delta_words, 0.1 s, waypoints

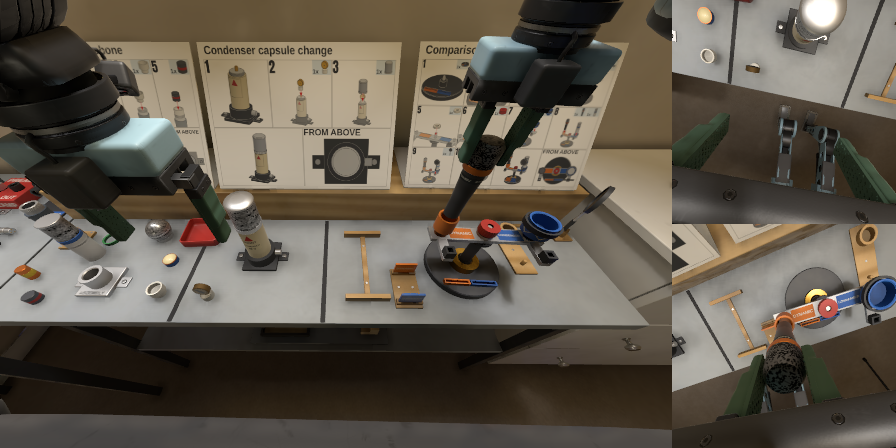R 204 168 276, 0 100 1, 99 0 -14, 37. L -195 203 169, 0 100 0, 100 0 -2, 110. Base. Head 1 49. Camera 464, 0 75 66, 100 0 0

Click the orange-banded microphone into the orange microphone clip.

R right 1 down 4 away 3 tipaway 0 close 37 L right 0 B500500500 E501500
